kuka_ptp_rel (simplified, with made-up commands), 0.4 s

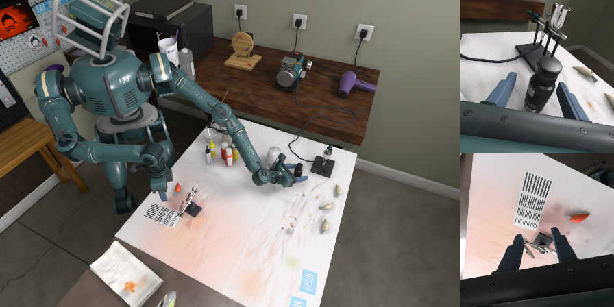R joints 82 -12 -76 52 -106 98 162, 504 108 886, 0 -1 -100, -98 18 0, 46. L joints 70 38 -111 28 38 -75 -63, 518 679 792, -11 93 -35, 99 12 1, 68. Torso joints 325. Camera 1151 163 1723, -65 21 -73, 32 95 -2

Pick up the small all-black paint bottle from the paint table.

L: PTP_REL {A1 -0.29, A2 -0.60, A3 0.09, A4 -1.10, A5 0.12, A6 0.41, A7 -0.25}
L: GRIP(25.9)
